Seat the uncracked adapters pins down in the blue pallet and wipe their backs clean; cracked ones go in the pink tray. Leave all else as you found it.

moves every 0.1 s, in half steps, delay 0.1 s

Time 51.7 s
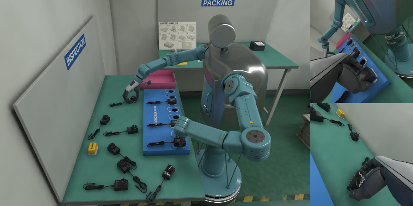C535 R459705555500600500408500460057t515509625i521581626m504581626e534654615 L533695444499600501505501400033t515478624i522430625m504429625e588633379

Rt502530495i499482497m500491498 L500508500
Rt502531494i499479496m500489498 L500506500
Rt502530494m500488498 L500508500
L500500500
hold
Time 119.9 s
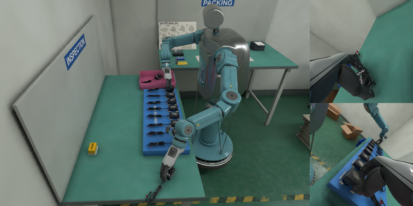C535 R523691576501600500505500400033t515522624i522570625m504570625e525643672 L516705405500600500552500585075t515498625i522408625m504408625e591645463

R500506500 Lt500489500i500512500m500512500
R500508500 Lt500489500i500512500m500512500
R500510500 Lt500491500i500505500m500505500
R500512500 Lt500493500i500504500m500501500
R500510500 Lt501481498i500510499m500504499
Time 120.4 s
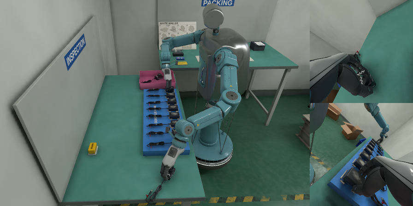C535 R523694576501600500505500400033t515522624i522570625m504570625e526645672 L516704405500600500552500585056t515490625i521419626m504419626e591645463

R500508500 Lt502471495i499517497m500508498
R500508500 Lt502471495m500509498
R500508500 Lt502470494i499520496m500512497
R500508500
R500508500
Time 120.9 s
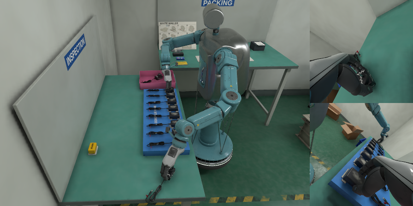C535 R523696576501600499505499400033t515522624i522569625m504570625e526646672 L516705405500600500552500585054t515488625i521420625m504419625e591645463

R500500500 Lt502470494
R500500500500500500500
R500500500
hold
hold
